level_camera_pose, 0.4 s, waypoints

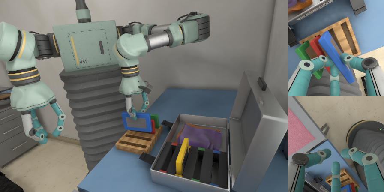R -293 228 383, 0 100 1, 0 -1 100, 22, tips 0 -19 146, 16 10 147, -17 9 147. L -60 277 550, 0 100 -1, -34 -1 -94, 8, tips 0 17 147, 6 -7 143, -7 -7 143. Base. Camera 1204, -4 35 93, 99 11 0
R427557346500600501500499600022t500500500i500500500m500500500 L485569388500600499466499406008t500500500i500500500m500500500 B500500500

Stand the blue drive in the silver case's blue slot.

R427557346500600500501500600022t500499500m499501500 L498557377499600496508496400000t500485493i493509494m507508494
